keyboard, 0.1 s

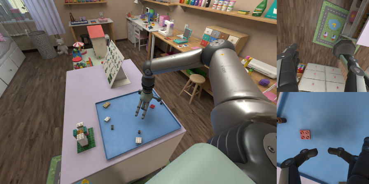R 54 617 504, -1 100 0, -45 0 -89, 24, tips 0 -22 128, 23 102 129, 0 20 131, -23 102 129. L -666 341 -60, 0 100 0, 85 0 52, 126, tips 0 76 145, 23 -74 147, 0 -74 147, -23 -74 147. Base. Head -32 43. Camera 672, 0 69 72, 100 0 0

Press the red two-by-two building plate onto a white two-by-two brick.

R> d16 f7 w11 e2 x1
